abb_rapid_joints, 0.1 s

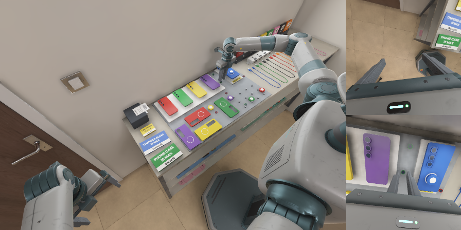R joints 73 72 -80 99 -96 85 -133, 543 -514 41, 0 0 -100, -34 -94 0, 23. L joints -29 126 22 101 119 -74 22, 542 481 253, 0 0 -100, 0 -100 0, 128. Torso joints 723. Base. Camera 270 375 866, 38 -43 -82, -81 -59 -6
T_ROB_R: MoveAbsJ [72.9,72.2,-79.9,99.4,-96.3,84.5,-133.0], vmax, fine, tool0;
T_ROB_R: g_MoveTo 22.7;
T_ROB_L: MoveAbsJ [-29.3,125.7,22.4,100.6,119.0,-74.0,22.5], vmax, fine, tool0;
T_ROB_L: g_MoveTo 128.0;
Set_torso [723.0];
Set_base [0.0,0.0,0.0];

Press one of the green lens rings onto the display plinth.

T_ROB_R: MoveAbsJ [72.9,72.2,-80.0,99.5,-96.4,84.5,-133.0], vmax, fine, tool0;
T_ROB_L: MoveAbsJ [-29.3,125.7,22.3,100.7,119.0,-74.0,22.5], vmax, fine, tool0;
Set_base [0.0,-0.1,0.0];
